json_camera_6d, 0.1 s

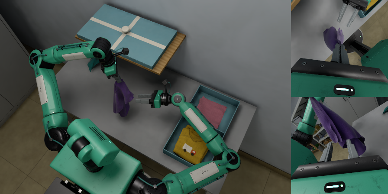R -33 7 1362, -97 -3 26, 24 -49 84, 40. L -130 -85 1258, 29 59 75, 9 77 -64, 2. Base. Camera 1452, -8 -50 -86
{"right": {"position": [-0.033, 0.007, 1.362], "rotation": [-0.100, -0.873, -0.477, 0.242, -0.487, 0.839], "gripper": 0.040}, "left": {"position": [-0.130, -0.085, 1.258], "rotation": [0.953, -0.252, -0.167, 0.091, 0.765, -0.637], "gripper": 0.002}, "base": [0.000, 0.000, 0.000]}

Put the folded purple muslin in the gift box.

{"right": {"position": [-0.036, 0.007, 1.362], "rotation": [-0.101, -0.872, -0.479, 0.244, -0.489, 0.838], "gripper": 0.040}, "left": {"position": [-0.130, -0.085, 1.258], "rotation": [0.953, -0.253, -0.167, 0.091, 0.765, -0.637], "gripper": 0.000}, "base": [0.000, 0.000, 0.000]}
